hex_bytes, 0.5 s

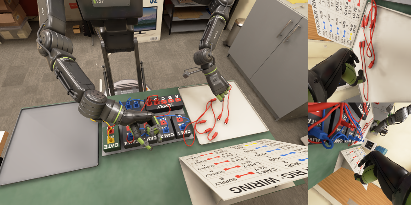R 23 460 157, 56 40 -73, 72 20 66, 13, tips 15 27 124, 15 67 125, 6 43 74, -10 41 66, -22 39 59. L 356 571 449, 55 82 14, -23 0 97, 14, tips 17 -27 106, 17 -67 107, 6 -43 74, -10 -40 66, -21 -40 59. Base. Camera 625, 4 82 56, 100 -5 0

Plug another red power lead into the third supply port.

800800800800800800DD480080080080080080080080080080080080080080080091C8109518054F47FADB6800800800800800800800800800800800800800800800800800800
